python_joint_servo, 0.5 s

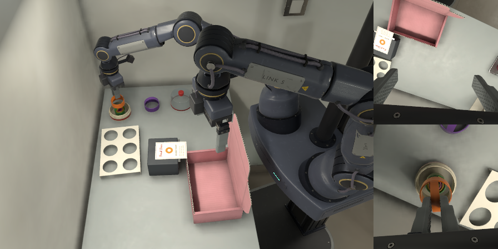R joints 26 58 -6 40 -13 72 -40, 591 -507 117, 0 0 -100, -26 97 0, 12. L joints -39 25 -6 63 -14 103 31, 437 63 475, 0 0 -100, 0 100 0, 110. Torso joints 582. Base. Camera 657 521 1085, -22 -61 -76, -94 35 -1
right.servo_j([0.449, 1.020, -0.097, 0.698, -0.234, 1.263, -0.705])
right.gripper.move(0.012)
left.servo_j([-0.678, 0.442, -0.112, 1.098, -0.252, 1.791, 0.539])
left.gripper.move(0.110)
torso.move(0.582)
base.move(0.000, 0.000, 0.000)

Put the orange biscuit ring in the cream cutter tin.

right.servo_j([0.473, 1.095, -0.097, 0.693, -0.233, 1.191, -0.706])
right.gripper.move(0.000)
